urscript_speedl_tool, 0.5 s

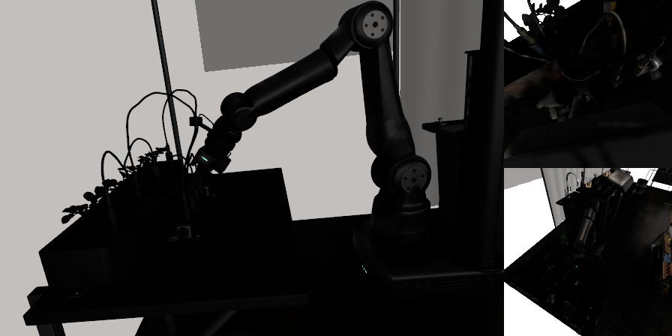R -176 260 825, -61 77 15, 24 0 97, 11. Base. Camera 348, -3 27 96, 99 11 0

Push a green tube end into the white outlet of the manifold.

speedl(in_tool([-0.015, 0.000, 0.017, 0.00, -0.04, 0.00]), a=5)
rq_move(254)
set_base([0.000, 0.000, 0.000])
